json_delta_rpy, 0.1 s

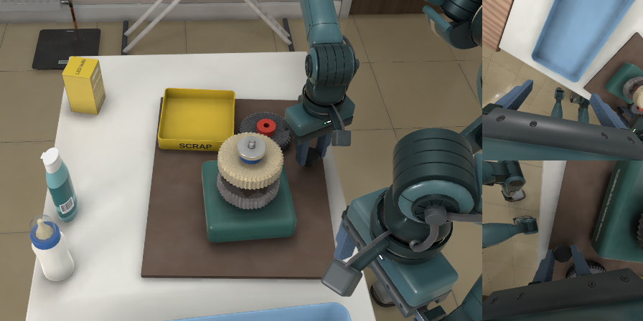R 392 -149 48, -1 -1 -100, 100 6 -1, 32. L 543 198 253, 0 0 -100, 0 -100 0, 110. Base. Camera 813 379 804, -30 -57 -76, -91 42 5

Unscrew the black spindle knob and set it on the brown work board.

{"right": {"position": {"x": 0.0, "y": 0.0, "z": -0.8}, "grip": 0.27}}
